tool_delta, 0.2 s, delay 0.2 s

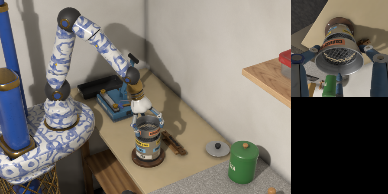R 3 1158 1485, 27 96 -7, 69 -14 71, 105, tips 0 -61 147, 53 30 147, -51 29 146. Base. Camera 1333, 0 56 83, 100 1 0

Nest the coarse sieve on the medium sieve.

R505497521500500500485t500534496i455474489m544477489 B500500500
